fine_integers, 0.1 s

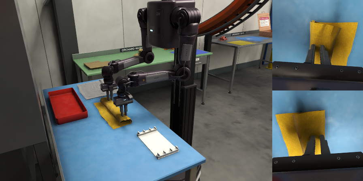R 405 -178 42, 1 0 -100, -100 1 -1, 12. L 411 78 41, 0 0 -100, 100 -1 0, 12. Base. Camera 857 1140 677, -42 -82 -39, -89 46 -3
40480,-17752,4168,-22089,22256,-36,1228,41107,7801,4131,-22284,-22124,-63,1230,0,0,0

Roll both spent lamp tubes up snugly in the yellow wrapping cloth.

42695,-17791,4010,-22097,22278,6,1237,43184,7796,3923,-22288,-22104,-52,1231,5,-2,0
